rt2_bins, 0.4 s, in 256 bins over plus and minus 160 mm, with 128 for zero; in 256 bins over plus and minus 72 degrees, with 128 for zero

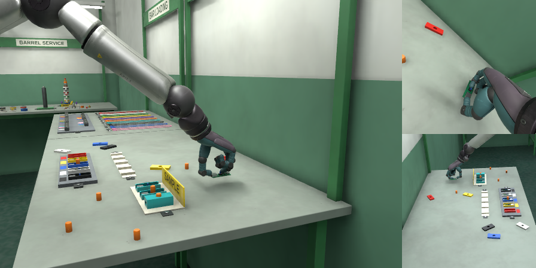R 756 179 25, 0 1 -100, 86 51 0, 15, tips 17 25 107, 17 66 108, 6 44 70, -10 40 62, -21 39 56. Base. Camera 759 -671 302, -5 98 -19, 100 5 -1

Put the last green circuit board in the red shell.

0 51 165 141 131 130 127 254 128 129 127 129 127 127 128 128 126 128 128 126 128 128 126 128 128 128
